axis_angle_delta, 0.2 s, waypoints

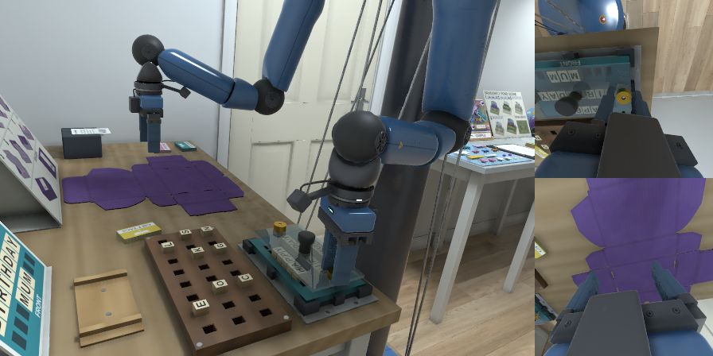R 475 -283 111, 0 0 -100, 0 -100 0, 94. L 293 279 38, 0 0 -100, 23 97 0, 33. Base. Camera 663 676 369, -47 -82 -33, -88 46 9

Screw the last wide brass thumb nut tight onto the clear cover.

right position: 0.0 0.1 0.0
left position: -0.1 0.0 0.0; rotation: 0.10 -0.08 -0.99 0.1; gripper: 0.0
base: 0.0 0.0 0.0
